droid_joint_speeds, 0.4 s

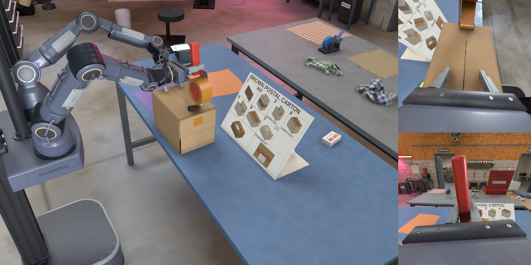R joints 26 26 28 110 -1 -43 -37, 647 -256 406, 100 0 1, 0 -100 10, 22. L joints -6 63 6 56 28 59 -96, 630 -55 209, 0 -77 -64, -100 0 0, 70. Torso joints 569. Base. Camera -30 -1380 1083, 41 68 -61, 86 -51 1

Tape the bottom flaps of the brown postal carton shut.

[-0.14, 0.03, 0.01, 0.02, 0.18, -0.08, -0.32, 1.00, 0.00, 0.00, 0.00, 0.00, 0.00, 0.00, 0.00, 0.36, 0.001, 0.000, 0.000, 0.000]
